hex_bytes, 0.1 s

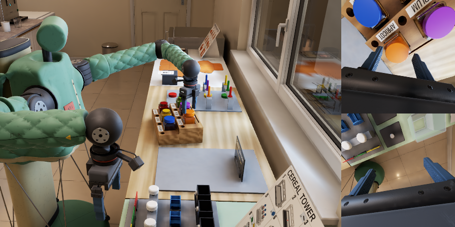R -147 569 685, 0 100 0, -17 0 -99, 110. L 105 700 1539, 0 100 0, 66 -1 75, 68. Base. Camera 860, 1 43 90, 100 -2 0

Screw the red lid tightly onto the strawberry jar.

8008008008008008000008A989176D80D7E97AB627800800803
